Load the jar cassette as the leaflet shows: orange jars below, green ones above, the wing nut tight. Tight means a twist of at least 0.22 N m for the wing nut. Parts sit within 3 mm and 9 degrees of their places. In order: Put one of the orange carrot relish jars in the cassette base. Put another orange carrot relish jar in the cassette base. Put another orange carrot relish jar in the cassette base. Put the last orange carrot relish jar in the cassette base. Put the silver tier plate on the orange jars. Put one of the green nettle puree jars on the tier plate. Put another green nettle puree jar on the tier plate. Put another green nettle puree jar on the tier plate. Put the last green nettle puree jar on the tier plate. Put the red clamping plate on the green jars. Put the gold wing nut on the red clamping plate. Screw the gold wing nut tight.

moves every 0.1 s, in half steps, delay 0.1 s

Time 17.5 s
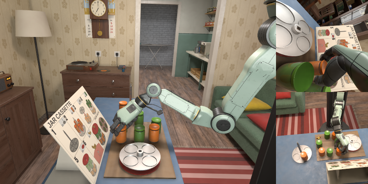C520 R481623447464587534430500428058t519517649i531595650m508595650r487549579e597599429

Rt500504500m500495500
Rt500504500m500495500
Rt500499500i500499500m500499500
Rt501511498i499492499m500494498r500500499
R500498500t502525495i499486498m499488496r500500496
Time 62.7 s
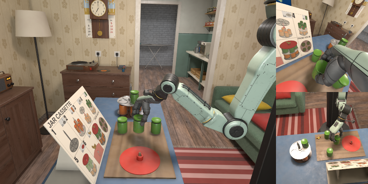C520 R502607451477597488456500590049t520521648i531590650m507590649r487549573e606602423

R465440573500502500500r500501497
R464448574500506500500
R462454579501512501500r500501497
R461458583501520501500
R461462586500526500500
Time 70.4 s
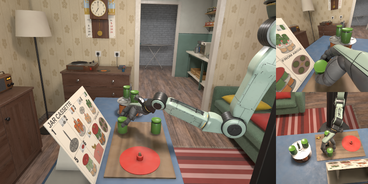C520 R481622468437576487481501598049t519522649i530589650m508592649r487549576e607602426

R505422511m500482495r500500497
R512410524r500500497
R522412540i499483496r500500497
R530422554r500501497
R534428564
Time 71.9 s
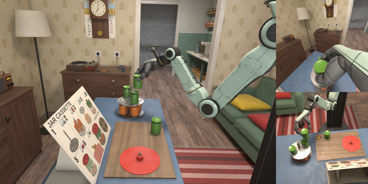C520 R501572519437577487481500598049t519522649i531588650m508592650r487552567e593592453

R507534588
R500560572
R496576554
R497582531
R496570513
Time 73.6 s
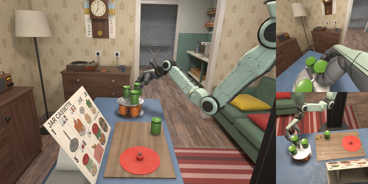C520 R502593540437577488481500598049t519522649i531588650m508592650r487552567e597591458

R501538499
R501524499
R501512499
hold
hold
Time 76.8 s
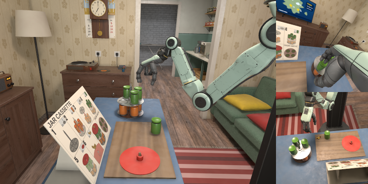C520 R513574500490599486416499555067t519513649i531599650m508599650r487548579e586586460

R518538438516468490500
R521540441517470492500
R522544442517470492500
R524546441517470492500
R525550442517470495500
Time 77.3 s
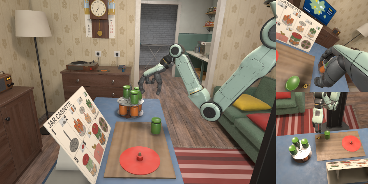C520 R519584484500600502404500528067t519513649i531599650m508599650r487548579e593593448

R528554445518470496500
R529562447520470497500
R529572452518470499500
R522576465516472499500
R513574479514476500500
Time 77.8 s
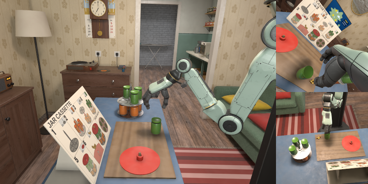C520 R527603470499598522400500497067t519513649i531599650m508599650r487548579e613603430

R506556489508484500500
R503526497
R500506500
hold
hold
R500520500501500501500
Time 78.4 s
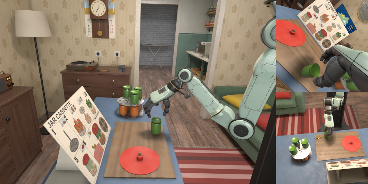C520 R527610468498597525401500490067t519513649i531599650m508599650r487548579e619604426

R500548500
R500558500
R500554500
R500538500t500504500i500496500m500496500
R501520499t500505500i500495500m500495500
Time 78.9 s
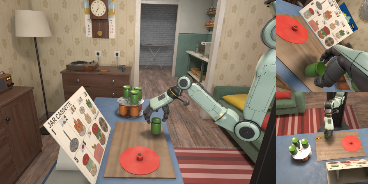C520 R527620469497597526401500490067t519513649i531599650m508599650r487548579e624604423

R500508500i500495500m500495500
Rt500504500i500495500m500495500
Rt500504500i500495500m500495500
Rt500504500i500494500m500495500
Rt500499500i500499500m500495500
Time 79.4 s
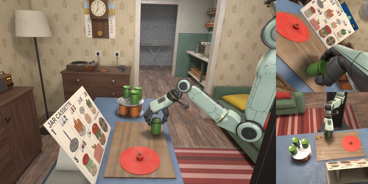C520 R527623468497597526401500490054t519519649i531592650m508592650r487548579e626604422

Rt500507499i499496499m500497499
Rt502521496i499490498m500491497r500500497
Rt503534492i498484497m499486495r500500496
R500494500t503535491i498483496m499485495
R500470500t503535491i498481496m499483495r500500497
R493448501m500483495r500500497
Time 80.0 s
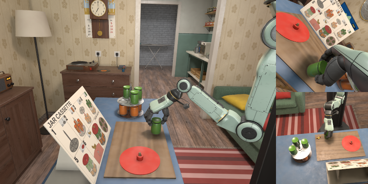C520 R527622468497597526401500490049t520521648i531590650m508589650r487548576e625604422

R465450507500504500500r500500497
R435464513500508500500t502535491r500501497
R412472521500516500500r500501497
R403474532500526500500
R405468542499530501500r500501497
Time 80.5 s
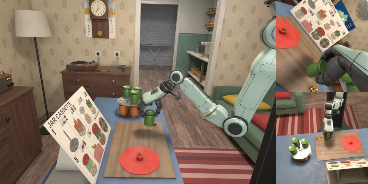C520 R515611472499597526400500496049t520521649i531590650m508589650r487549571e610602430

R410464548500532503500
R419460557501536501500
R425460564501536501500r499502499
R430460574501536501500
R439462581501536501500
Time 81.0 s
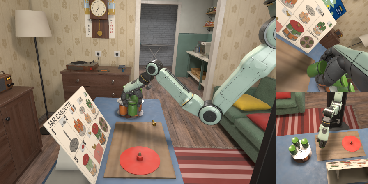C520 R491602486508597524404501528049t519521649i531590650m508589650r487551568e584592439

R449464588503536503500
R459468596503536503500
R469476600501534501500
R477484603501530501500
R487494593503526503500
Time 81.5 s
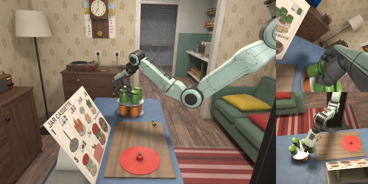C520 R478593510516597520419501559049t519521649i531590650m508589650r486552568e565576451

R495502575503518503500
R499504540501508501500
R503500514
hold
hold
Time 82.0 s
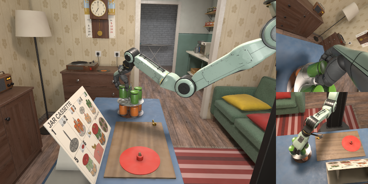C520 R476592526518597518428501569049t519521649i531590650m508589650r486552568e561568459

R501502499501500501500
hold
R499514499
R496532499501502499500
R499540499
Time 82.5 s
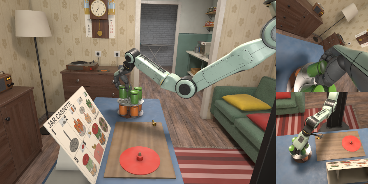C520 R476594526517597518428500569049t519521649i531590650m508589650r486552568e562569458

R499532499
R500518500
hold
hold
hold
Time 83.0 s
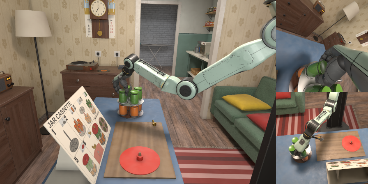C520 R476600526518596519429500570049t519521649i531590650m508589650r486552568e562570457

Rt502533491i498482496m500484495
R500502500t501516497i499491499m500492498
Rt501500500i500500501m500499500
R500500500t500499500i500501500m500501500
hold
Rt499500500i500501500m500501500
Ri500502500m500502500
Rt500499500r500500501
Rt500496500i500504500m500505500r500499502
R500500500t500493500i499507500m500507500r500498506
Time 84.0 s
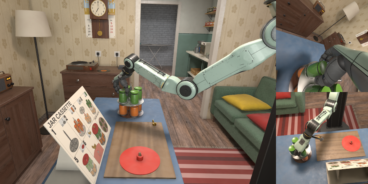C520 R476600526518597519429500570055t519518649i532593650m508592650r486552568e562570457

R500484497t500495500i499506500r500499506
R500460494499502501500t500502500i499499500m500499500r501498510
R502446473496506504500t500508500i500493500m500494500r501498507
R504442443493510507500t500511500i500490500m500490500
R508460417493512507500t500511500i500489500m500495500
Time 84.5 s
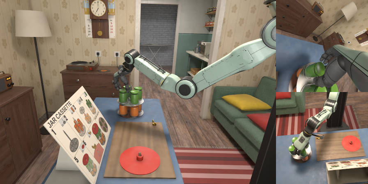C520 R476592523517597517430499571061t519516649i531596650m508595650r487549579e561569457

R513488401491514508500t500504500i500494500m500495500
R517514397490516510500t500503500i500496500m500496500
R521528398490518510500t500499500m500499500
R524536401490518510500t500506499i500496499m500497499r500500499
R527540404490518510500t500501500i500500499m500499500r499500500
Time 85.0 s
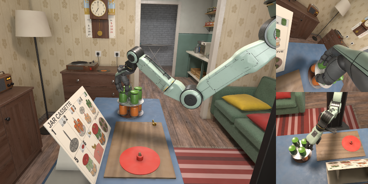C520 R480590495507599507442498581042t519525649i531585650m508587650r487548580e567581442

R528544406490518510500t500502500i500499500
R528548406491518511500i500502500
R530550407490518513500r501500500
R530550407490518513500i500501500r501500500
R531550409493518513500
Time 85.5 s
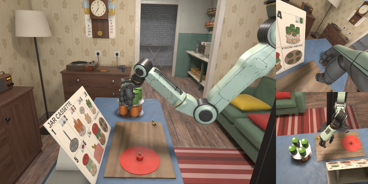C520 R487601471497600499455499589039t519527649i531585650m508586650r486548580e578590431

R531550409493516513500
R531550409494516511500
R530548407494516511500
R530546407494516511500
R531542406496514513500
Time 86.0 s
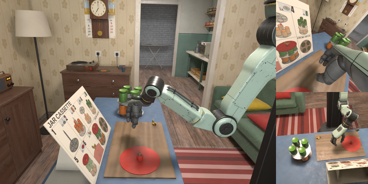C520 R495613445483599496470499596039t519527649i531585650m508586650r487548580e594598420

R530540404496512510500
R530538404497508506500
R527532410497504503500
R521524421
R514516448
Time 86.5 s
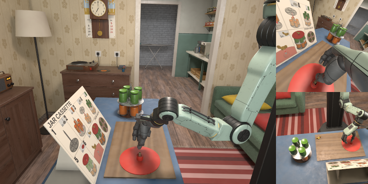C520 R502623419474597496480499598039t519527649i531585650m508586650r487548580e605601413

R505508479499500499500
R500502497
hold
hold
hold
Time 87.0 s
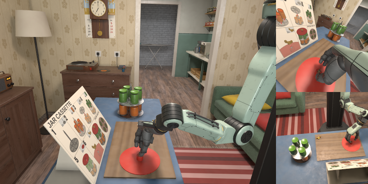C520 R504625412474597495481500598039t519527649i531585650m508586650r487548580e605601412

R500524500
R500546500500498500500
R499548501
R499536501
R500520500
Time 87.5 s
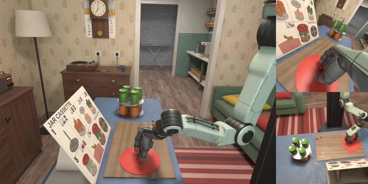C520 R504633412475597495480500598039t519527649i531585650m508586650r487548580e608602413

hold
hold
Rt500502500i500499500m500498500
Rt500505500i500495500m500495500
hold
Rt500504500i500495500m500495500
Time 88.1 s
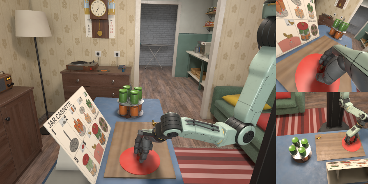C520 R504634412475597495480500598036t519529649i531584650m508584650r487548580e608602413

Rt500504500i500495500m500495500
Rt500504500i500495500m500495500
Rt500499500i500495500m500495500
R500504500i500495500m500501500
Rt500507498i500498499m500498499
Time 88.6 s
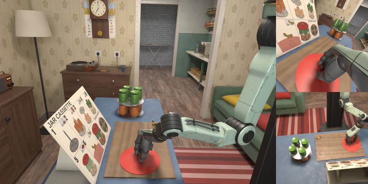C520 R504634412475597495480500598025t520532649i531576650m508577650r487548580e608602413

Rt502521494i499493497m499493497r500500497
Rt503532490i498487495m499486495r500500496
Rt503533488i497484495m499484494
Rr500500496
hold
Ri498484494r500500497
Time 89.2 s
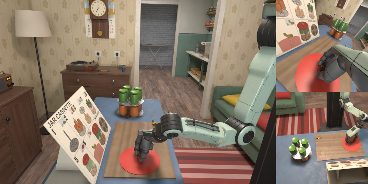C520 R504634412475597495480500598020t520536648i531574650m508576649r487548575e608602413

Rr500501497
hold
R500500500r500501497
R500488500
R500472500i496485495r500501497
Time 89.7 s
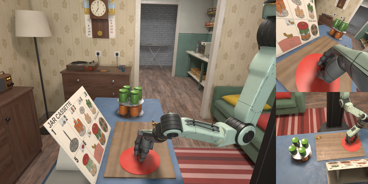C520 R504634412475597495480500598019t520536648i532573649m508576649r487549571e608602413

R500450500
R497434506
R485434534500502500500m500483492r499502499
R472440563500504500500
R468446579500506500500
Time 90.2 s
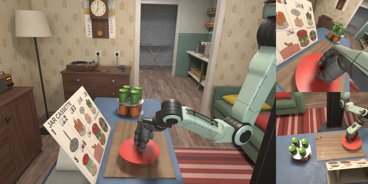C520 R503620415474597495480500598020t520537648i531574650m508577650r487551568e603601412

R469448583501506499500
R470448584501506499500
R473446584500508500500
R477448586501508501500
R480450586503506500500
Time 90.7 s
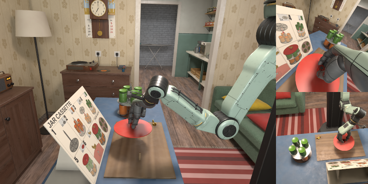C520 R495605438475597496486501599020t520536648i531574650m508576649r486552567e590597417

R482450587501506499500
R483450589501508499500
R484450590503508500500
R486452592503508500500
R489456592501508501500
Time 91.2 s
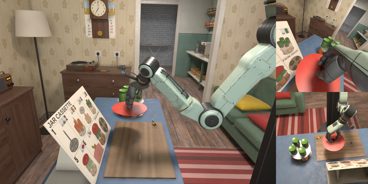C520 R490591463476597498492500600020t520536648i531574650m508576649r486552567e578590426

R490458593500508500500
R492462595501508499500
R493464596503508500500
R497468598503508500500
R499472599501508501500
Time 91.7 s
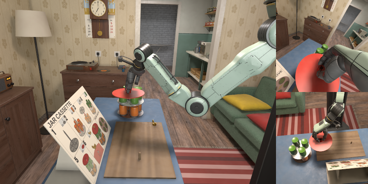C520 R487580489477597500500500600020t520536648i531574650m508576649r486552567e568582439

R500480600501506501500
R504486602501506499500
R506494603501506499500
R507502599501506501500
R509510586501506501500
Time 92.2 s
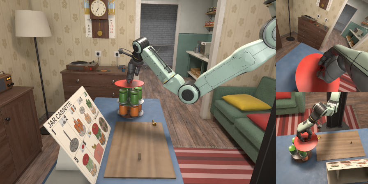C520 R487575518478598501506500600020t520536648i531574650m508576649r486552567e564573454

R510516568501504501500
R506510538
R501504510
hold
hold
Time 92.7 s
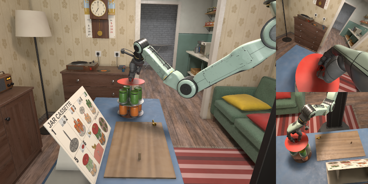C520 R489577533478597502509500600020t520536648i531574650m508577649r486552567e565570462

hold
hold
R501512499503500500500
R503520497504498501500
R500524497
